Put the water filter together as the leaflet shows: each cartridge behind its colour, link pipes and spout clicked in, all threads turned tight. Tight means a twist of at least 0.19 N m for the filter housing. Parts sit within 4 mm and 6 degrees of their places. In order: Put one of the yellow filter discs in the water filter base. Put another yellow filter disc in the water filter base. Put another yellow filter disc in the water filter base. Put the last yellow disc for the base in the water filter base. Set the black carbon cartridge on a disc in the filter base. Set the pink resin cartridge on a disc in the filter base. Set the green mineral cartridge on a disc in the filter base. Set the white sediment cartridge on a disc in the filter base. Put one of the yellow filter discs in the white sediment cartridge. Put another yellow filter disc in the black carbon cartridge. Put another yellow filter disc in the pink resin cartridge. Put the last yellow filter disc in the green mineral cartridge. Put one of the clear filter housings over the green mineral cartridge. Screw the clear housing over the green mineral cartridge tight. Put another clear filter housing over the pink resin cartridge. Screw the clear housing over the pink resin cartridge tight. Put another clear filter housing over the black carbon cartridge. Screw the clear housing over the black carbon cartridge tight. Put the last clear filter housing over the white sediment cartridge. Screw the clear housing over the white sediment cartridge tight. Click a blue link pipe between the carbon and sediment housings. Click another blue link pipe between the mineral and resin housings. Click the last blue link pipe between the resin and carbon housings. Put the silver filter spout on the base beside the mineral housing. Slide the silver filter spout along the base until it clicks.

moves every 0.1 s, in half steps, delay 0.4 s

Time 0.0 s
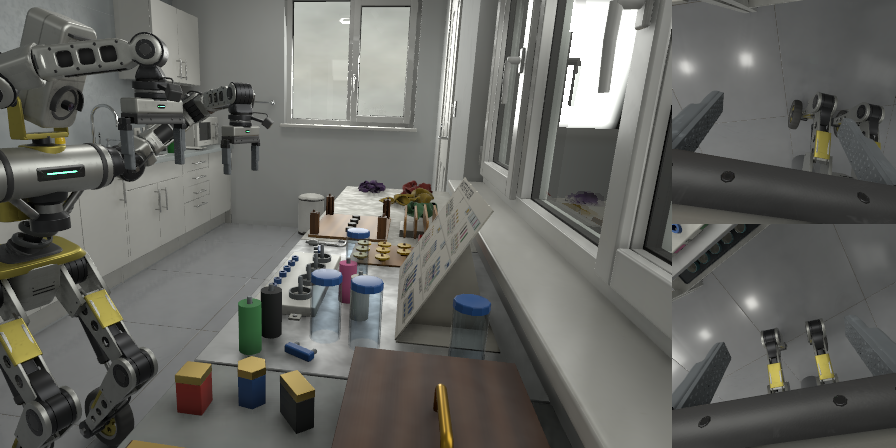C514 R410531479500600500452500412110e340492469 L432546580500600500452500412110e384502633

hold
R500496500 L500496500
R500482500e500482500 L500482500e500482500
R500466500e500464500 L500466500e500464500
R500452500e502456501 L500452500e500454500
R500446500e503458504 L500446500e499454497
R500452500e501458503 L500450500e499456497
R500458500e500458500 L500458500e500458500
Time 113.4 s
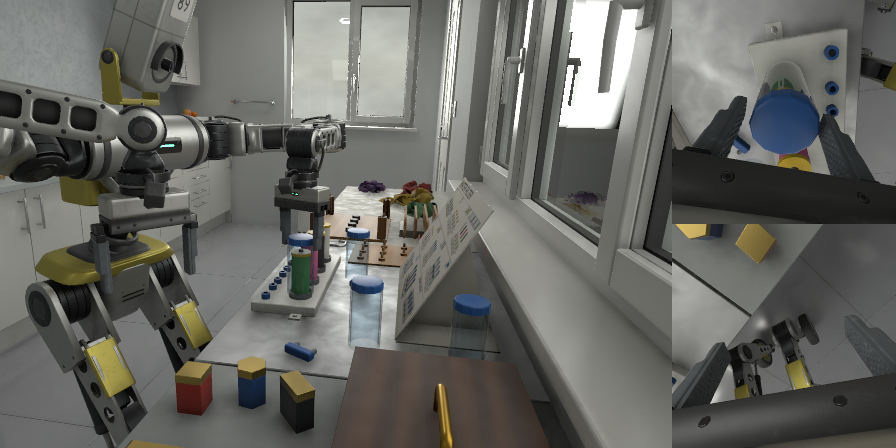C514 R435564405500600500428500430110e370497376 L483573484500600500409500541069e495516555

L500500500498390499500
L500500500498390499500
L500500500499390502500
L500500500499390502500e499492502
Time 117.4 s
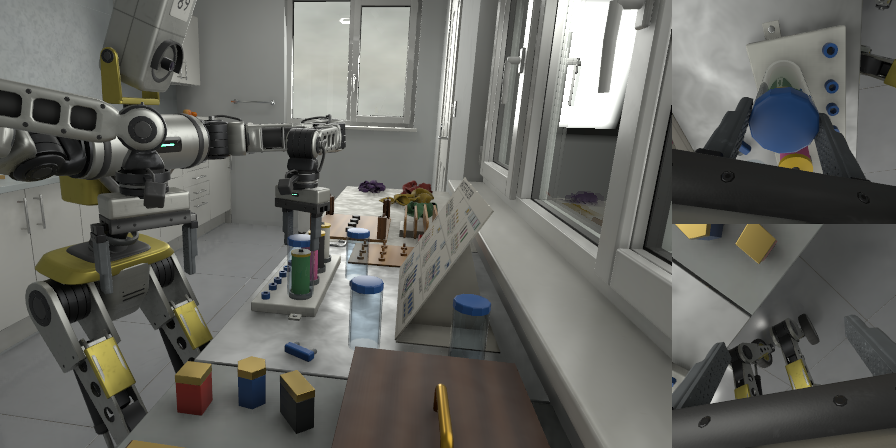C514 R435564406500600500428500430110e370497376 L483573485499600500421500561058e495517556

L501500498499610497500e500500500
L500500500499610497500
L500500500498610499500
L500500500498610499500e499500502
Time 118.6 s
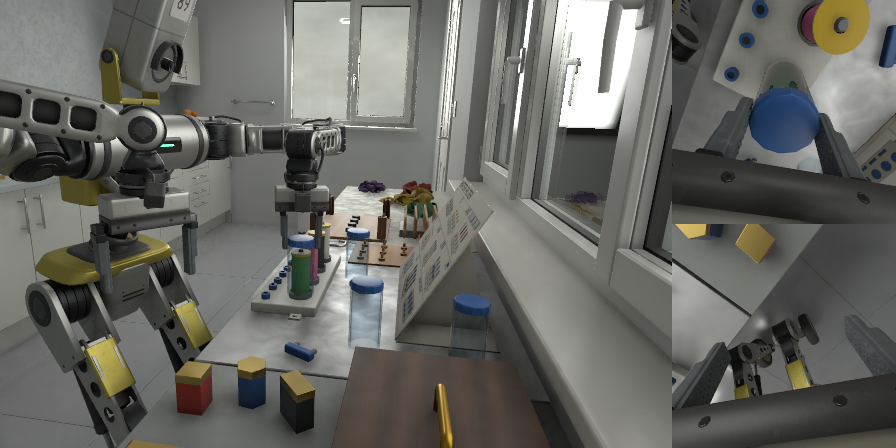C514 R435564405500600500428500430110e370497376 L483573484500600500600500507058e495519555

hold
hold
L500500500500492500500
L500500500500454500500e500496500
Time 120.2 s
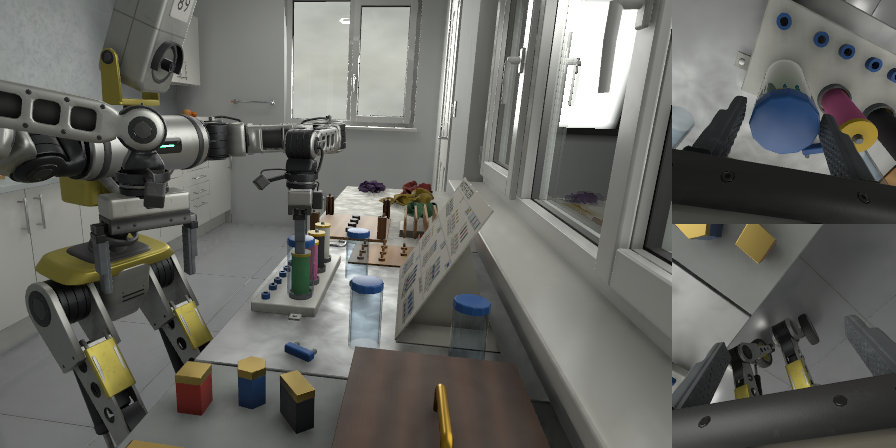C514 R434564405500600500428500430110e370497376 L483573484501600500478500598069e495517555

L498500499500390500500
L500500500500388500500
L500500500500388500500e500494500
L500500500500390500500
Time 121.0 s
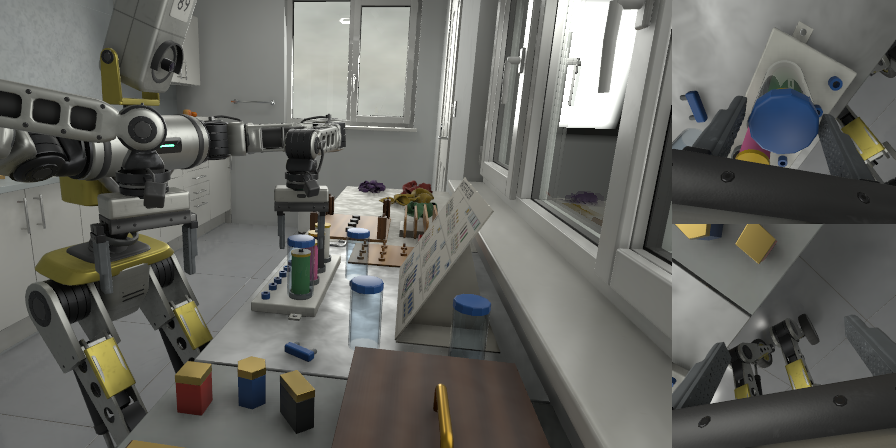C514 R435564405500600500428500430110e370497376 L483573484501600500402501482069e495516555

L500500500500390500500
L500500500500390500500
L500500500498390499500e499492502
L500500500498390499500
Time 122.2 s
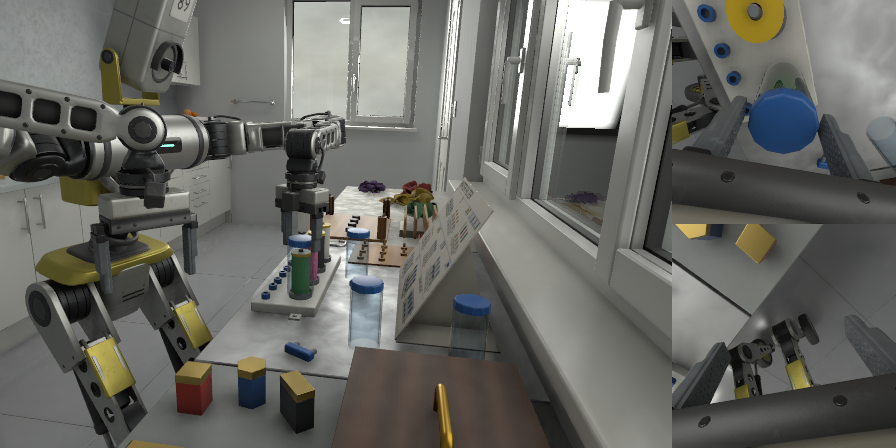C514 R434564405500600500428500430110e370497376 L483573484500600501585500448069e495514555

L500500500500500500460
L503500499498500499460
L502500501498500499490
L503500499498524499490
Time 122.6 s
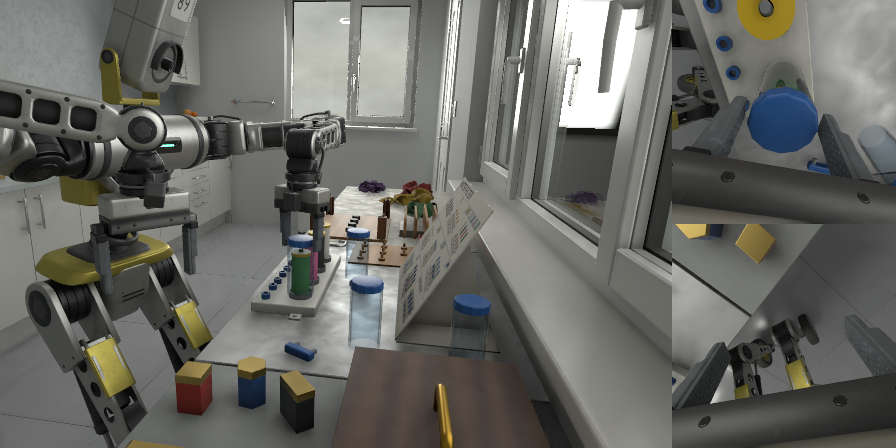C514 R434564405500600500428500430110e370497376 L483573484500600500586500449067e495514555

L503500499500568500490
L503500499500598500500e500498500
L503500499500610500500
L503500499500612500500
L503500499500612500500
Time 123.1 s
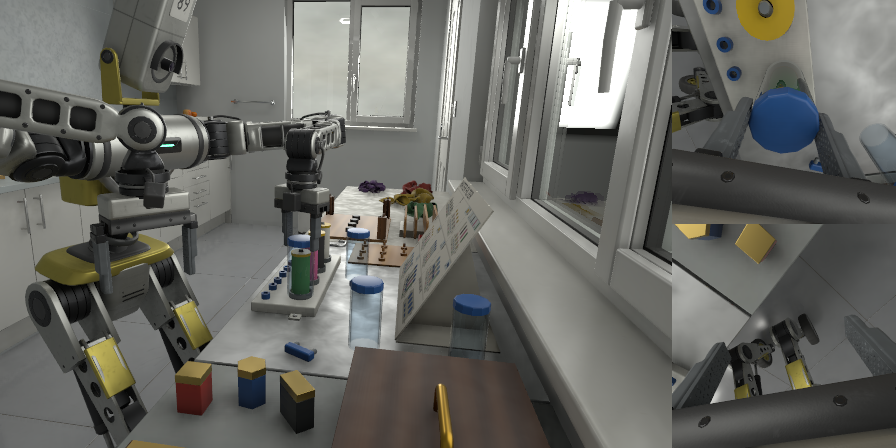C514 R434564405500600500428500430110e370497376 L483573484500600500579500439059e495515555

L503500499500610500500e500500500
L503500499500610500500
L503500499500612500500
L503500499500612500500
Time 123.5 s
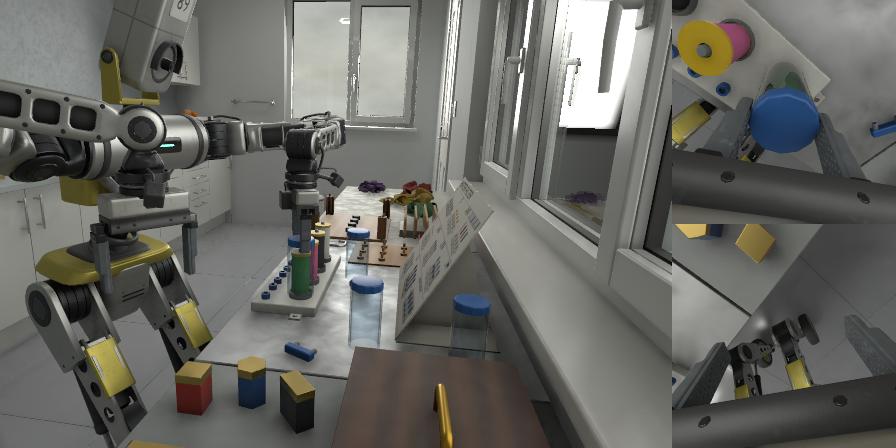C514 R434564406500600500428500430110e370497376 L483573484500600500511500401059e495515555

L501500498501612498500e501500503
L501500498501612498500
L501500498501612498500
L501500498501612498500
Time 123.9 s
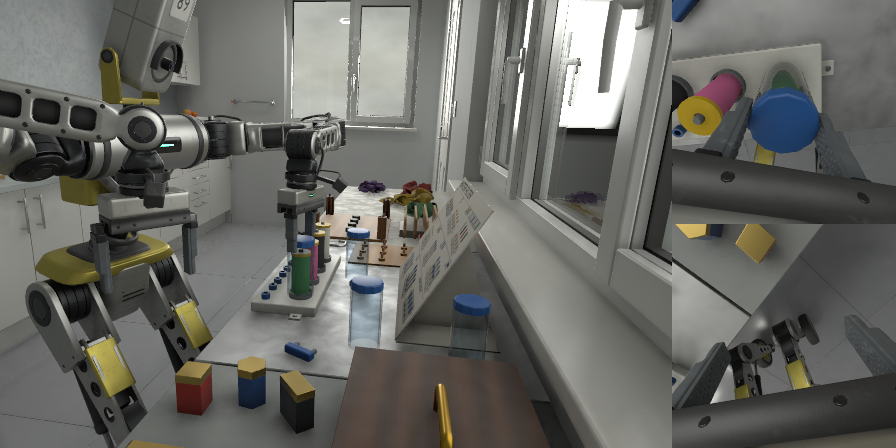C514 R434564406500600500428500430110e370497376 L483573485500600500436500423059e495516556

L501500498501612498500e500498496
L501500498501612498500
L501500498501610498500
L501500498501610498500
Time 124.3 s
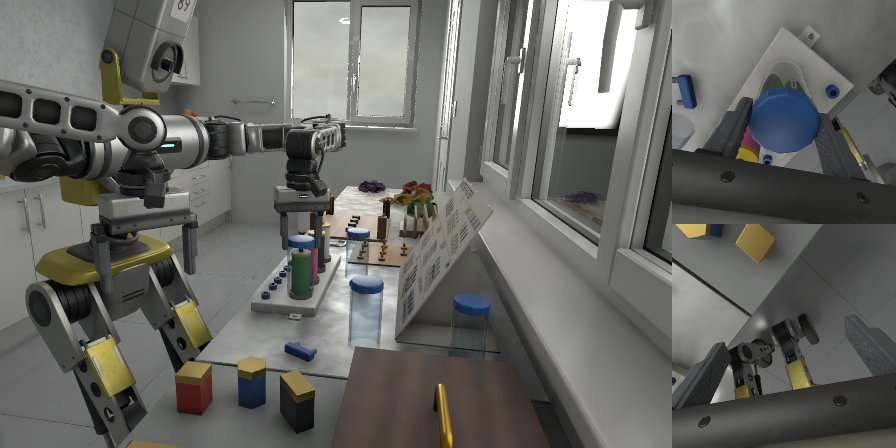C514 R435564406500600500428500430110e370497376 L483573485500600500400500494059e495517556

L501500498501610498500e500498496
L501500498501610498500
L501500498501610498500
L501500498500612500500
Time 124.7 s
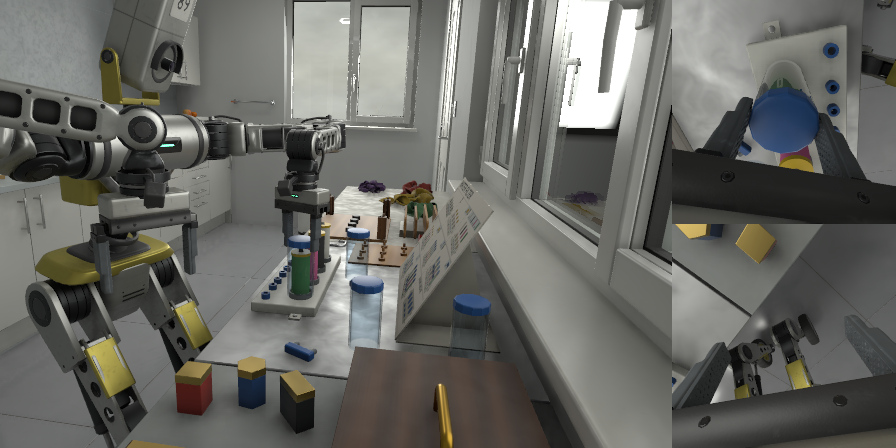C514 R435564406500600500428500430110e370497376 L483574485500600500427500569059e495518556

L501500498501612498500e501498503
L500500500501610498500
L500500500501610498500
L500500500501610498500
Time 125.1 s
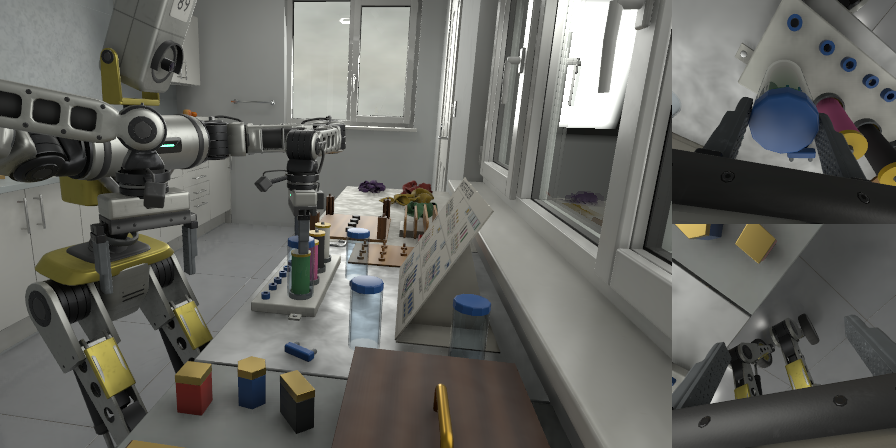C514 R434564406500600500428500430110e370497376 L483574484500600500490500599059e495518555

L500500500501610498500e500496500
L500500500501610498500
L500500500501586498500
L500500500501544498500
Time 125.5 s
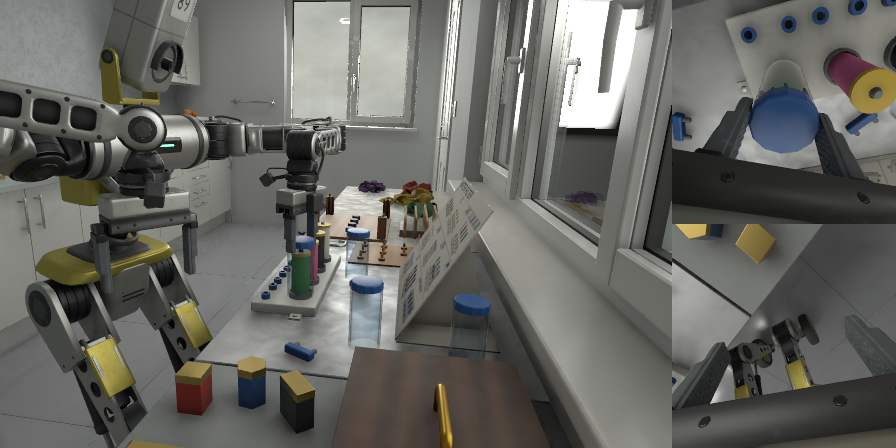C514 R435564405500600500428500430110e370497376 L483574484500600500573500569059e495519555

hold
hold
L500500500501500498510
hold
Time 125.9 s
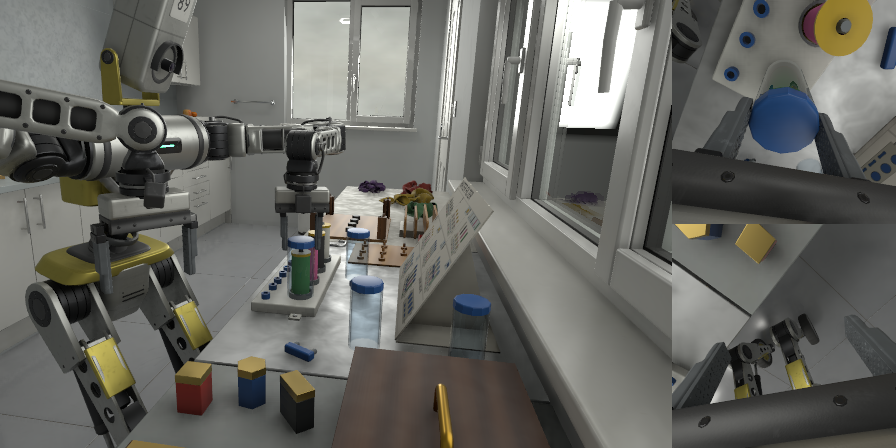C514 R435564405500600500428500430110e370497376 L483574484500600500599500511059e495518555

hold
hold
L502500501500492500500
L502500501500454500500
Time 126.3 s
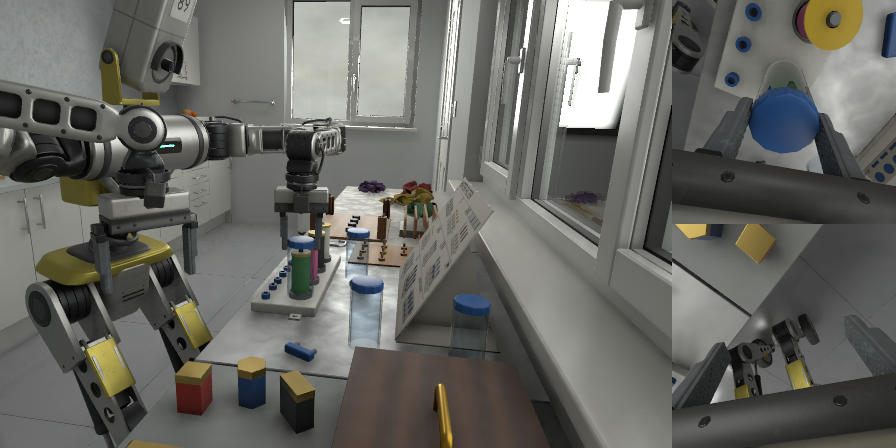C514 R435564405500600500428500430110e370497376 L483574484500600500600500506067e495519555

L500500500498414499500
L500500500498394499500e499494497
L500500500499390502500
L500500500499390502500
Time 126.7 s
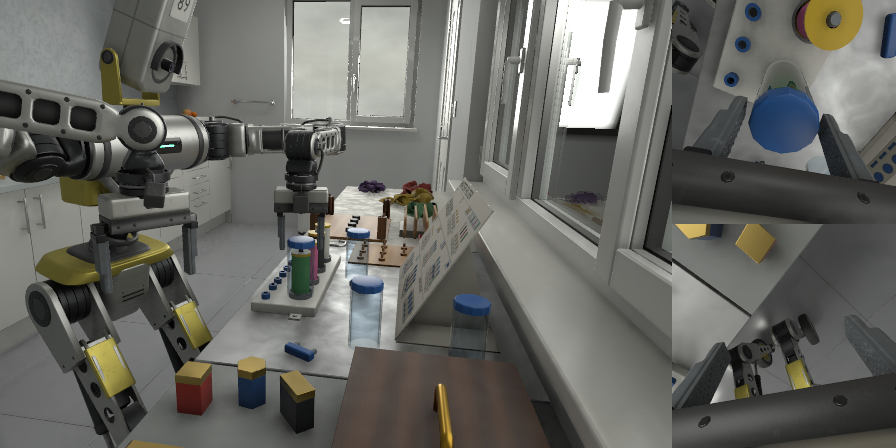C514 R435564405500600500428500430110e370497376 L483574484501600500600499507069e495518555

L500500500500390500500
L500500500500390500500e500496500
L500500500500390500500
L500500500500390500500
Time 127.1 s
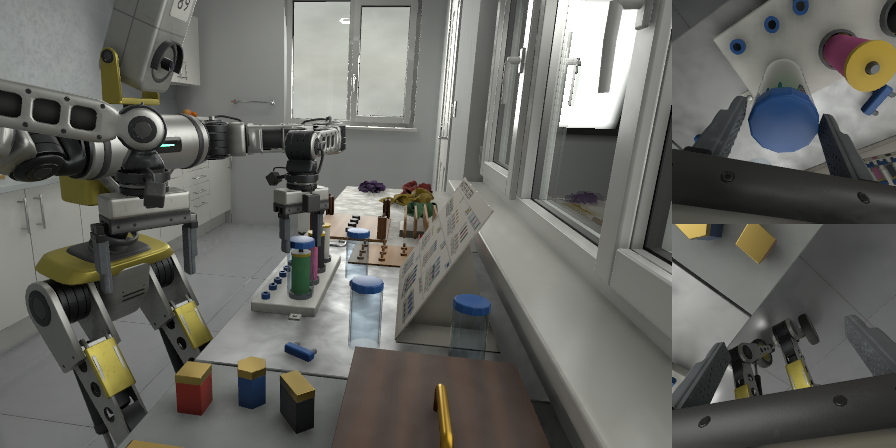C514 R435564405500600500428500430110e370497376 L483574484500600500563500577069e495518556

L500500500500390500500e500496500
L500500500500390500500
L500500500500390500500
L500500500500390500500e500496500
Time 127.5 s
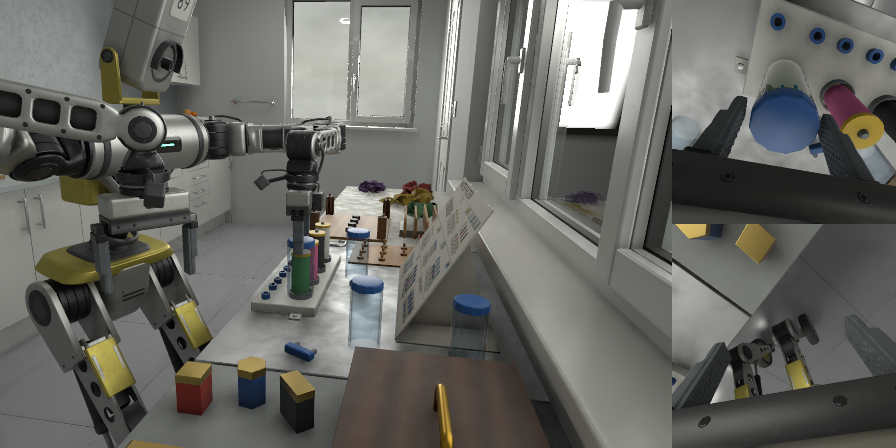C514 R435564405500600500428500430110e370497376 L483574484500600500497500600069e495518555

L500500500500388500500
L500500500498390499500
L500500500498390499500e499492502
L500500500500390500500
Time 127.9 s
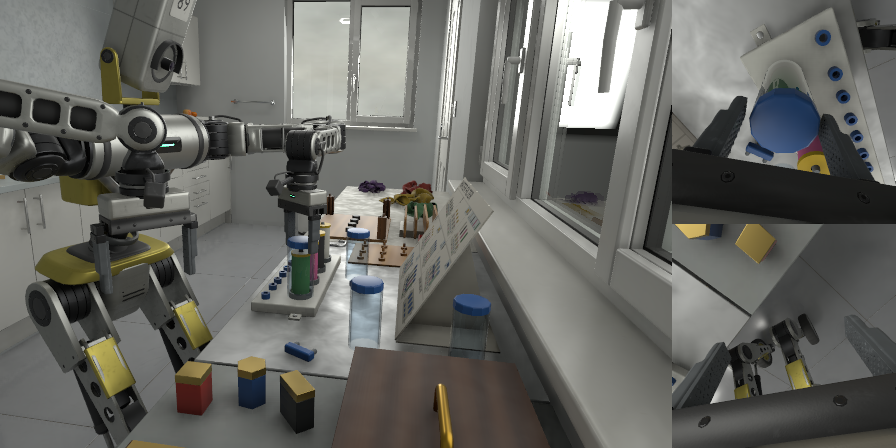C514 R434564405500600500428500430110e370497376 L483574484500600500419500559069e495517555

L501500498499390502500
L500500500499390502500
L500500500500390500500
L500500500500390500500e499492497
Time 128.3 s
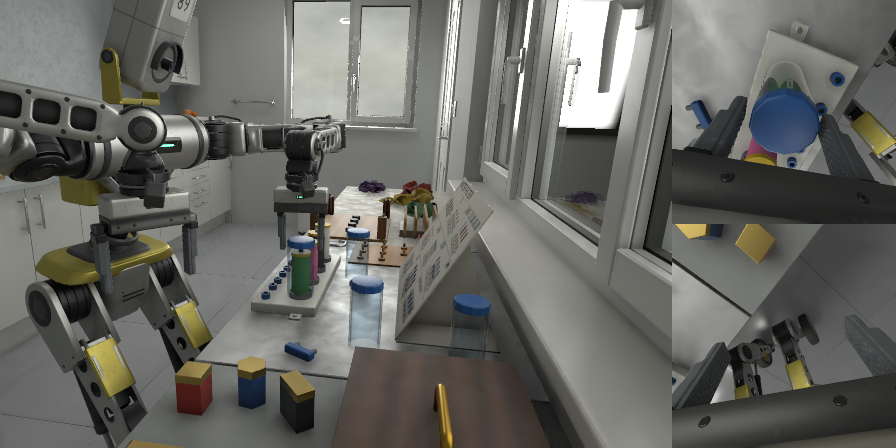C514 R435564406500600500428500430110e370497376 L483574484501600500400501492069e495516555

L500500500498390499500
L500500500498390499500
L500500500500390500500
L500500500500388500500e500494500
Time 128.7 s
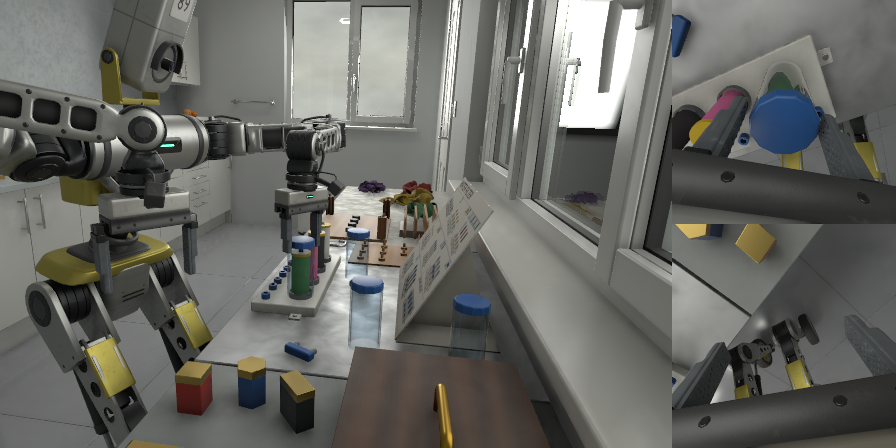C514 R435564406500600500428500430110e370497376 L483574484500600500446501416069e495516555

L500500500500388500500
L500500500498390499500
L500500500497398501500
L500500500499436502500
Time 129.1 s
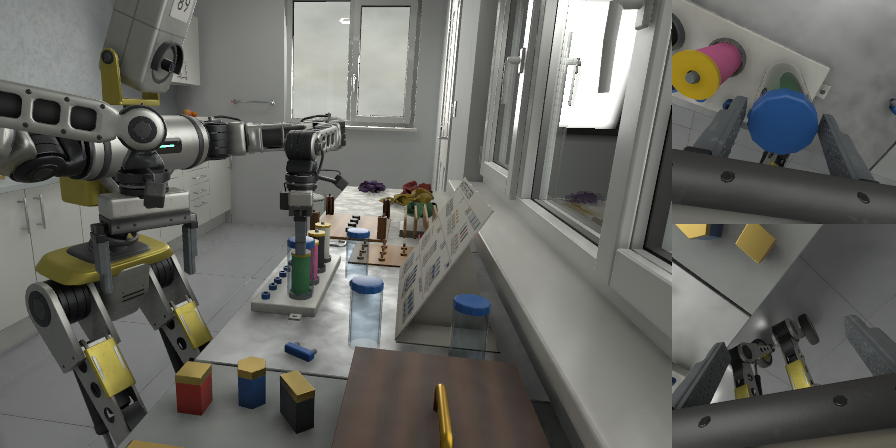C514 R435564406500600500428500430110e370497376 L483574484501600500514500401069e495516555

L500500500500476500500
hold
hold
L500500500500500500460
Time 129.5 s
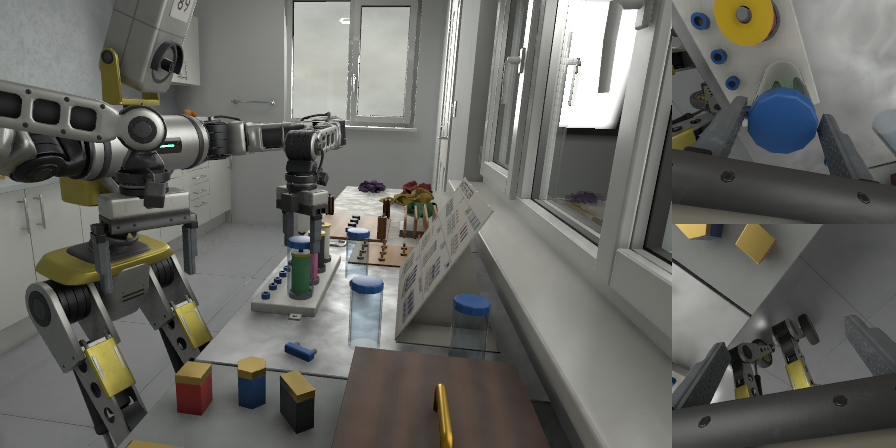C514 R435564405500600500428500430110e370497376 L483574484500600500584500446069e495515555

L500500500500500500460
L500500500500500500460
L501500498500500500490
L501500498500508500490
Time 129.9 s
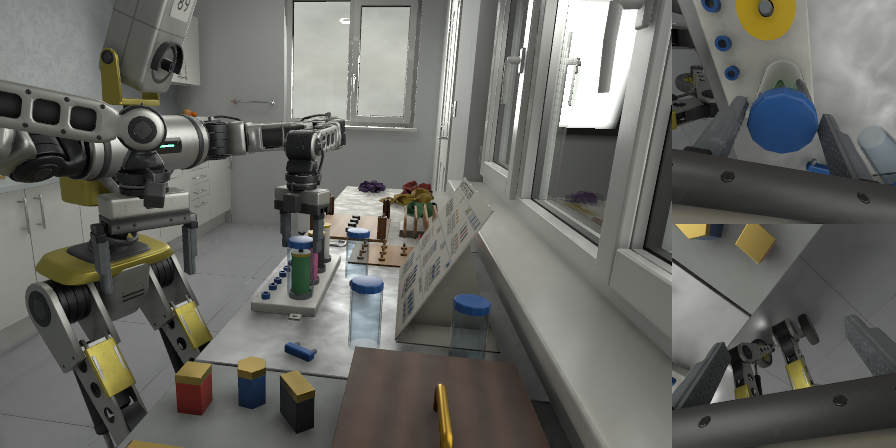C514 R434564405500600500428500430110e370497376 L483574484501600500586499450069e495515555

L501500498500544500490e500494500
L501500498500582500500
L501500498500602500500
L501500498500606500500
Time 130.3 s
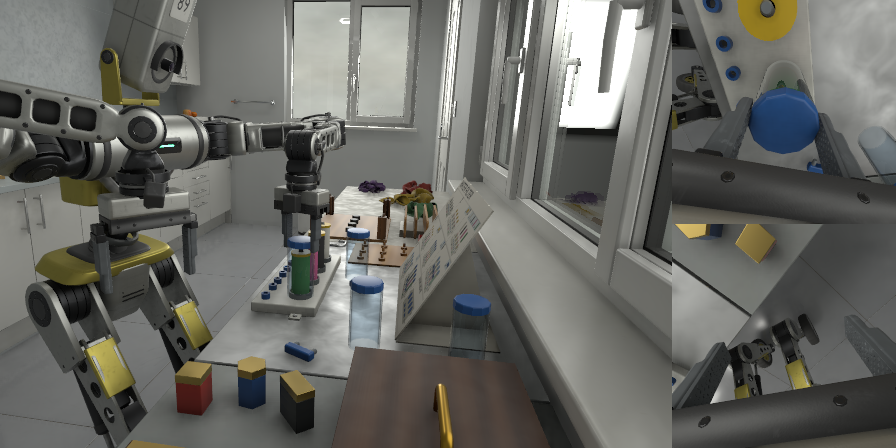C514 R434564406500600500428500430110e370497376 L483574484500600500586500449059e495515555

L501500498500606500500e500500500
L501500498500606500500
L501500498501606498500
L501500498501606498500
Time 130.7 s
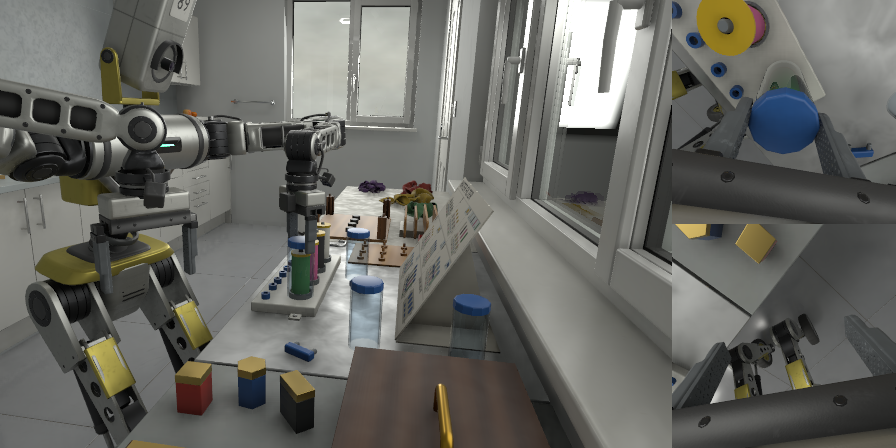C514 R435564406500600500428500430110e370497376 L483574484500600500544500410059e495516555

L501500498501606498500e500498496
L501500498501606498500
L501500498501606498500
L501500498501606498500
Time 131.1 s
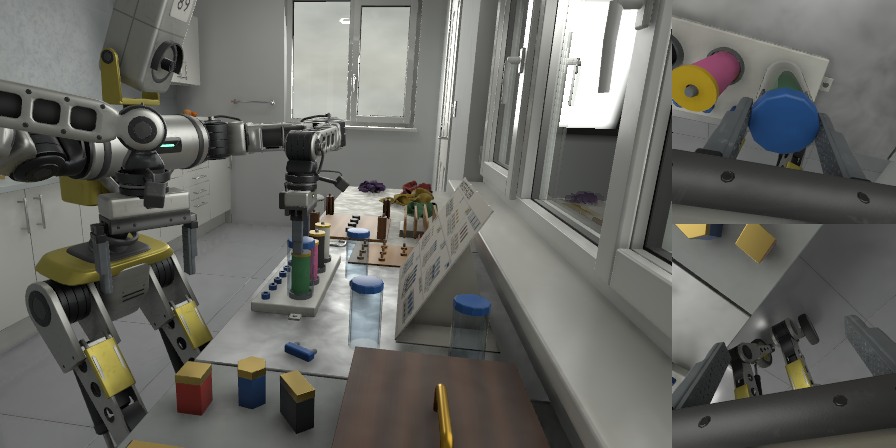C514 R434564406500600500428500430110e370497376 L483574484500600500478500402059e495516556

L501500498501608498500
L501500498501608498500e500496496
L501500498501606498500
L501500498501606498500
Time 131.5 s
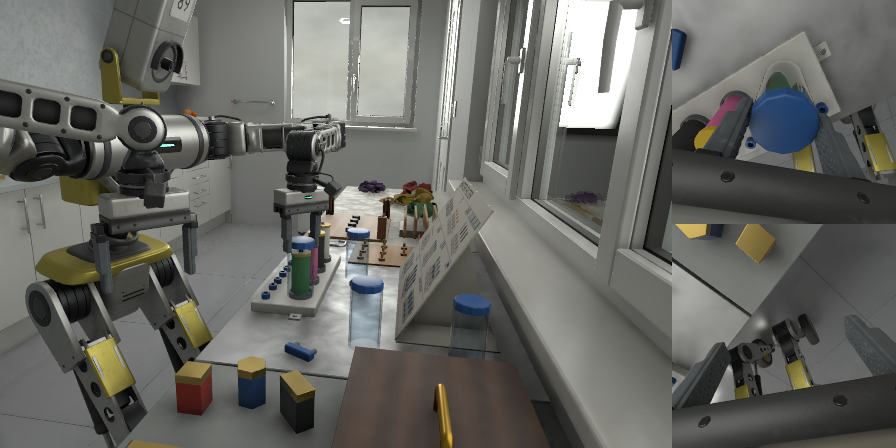C514 R435564406500600500428500430110e370497376 L483574484500600500411500454059e495517556

L501500498501606498500
L501500498499598497500
L501500498499562497500
L501500498499524497500
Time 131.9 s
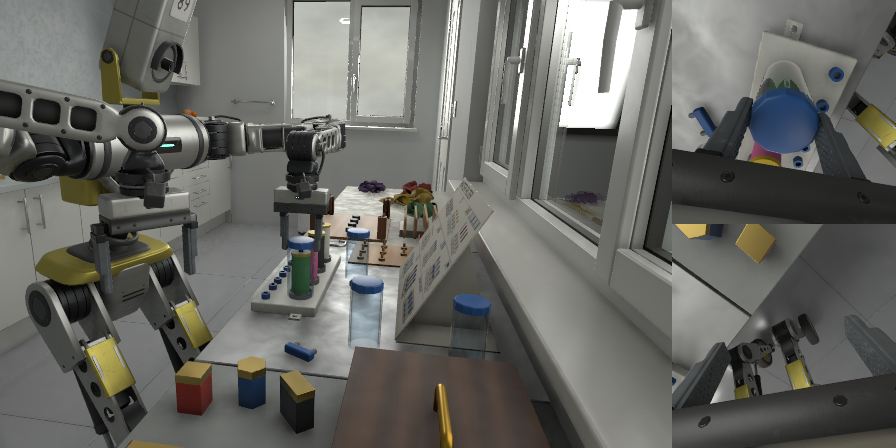C514 R434564406500600500428500430110e370497376 L483574484500600500404500529059e495517556

hold
hold
L501500498499526497500e500494500
L501500498499546497500
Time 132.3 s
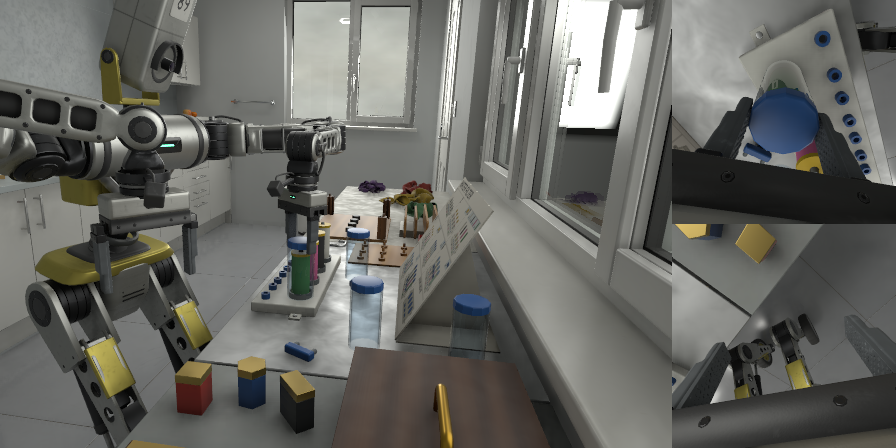C514 R435564406500600500428500430110e370497376 L483574484500600500434499575059e495518555

L501500498499534497500
L501500498499514497500
hold
hold
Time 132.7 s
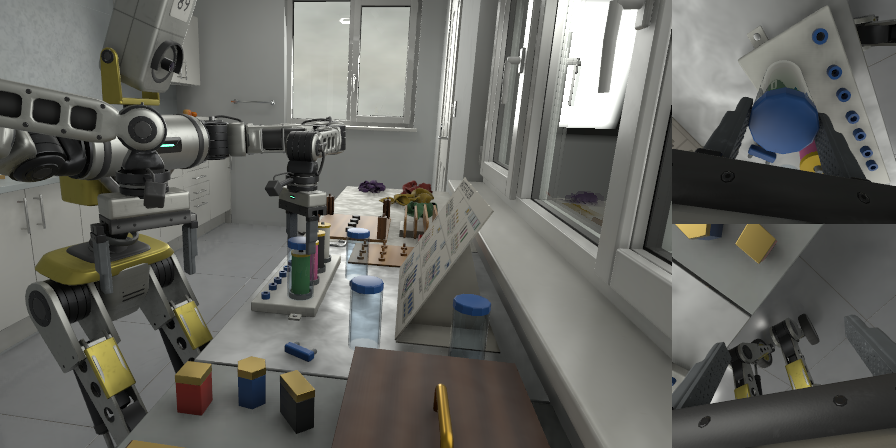C514 R435564406500600500428500430110e370497376 L483574484500600500444499583059e495518555

L501500498498504499510
hold
hold
hold
